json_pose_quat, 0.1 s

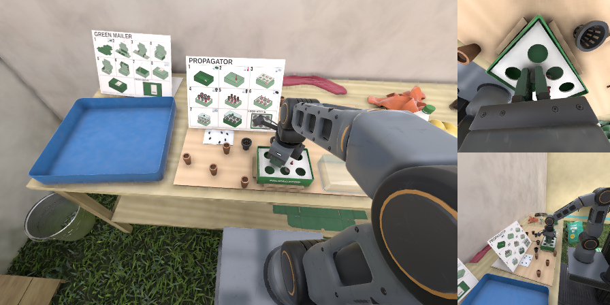R 350 40 62, 0 6 -100, 86 -51 -3, 10. Base. Camera 13 171 553, 59 3 -81, 6 -100 0
{"arm": {"position": [0.350, 0.040, 0.062], "rotation": [0.023, -0.869, -0.494, -0.015], "gripper": 0.010}, "base": [0.000, 0.000, 0.000]}

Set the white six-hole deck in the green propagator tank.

{"arm": {"rotation": [0.027, -0.869, -0.494, -0.017], "gripper": 0.022}}
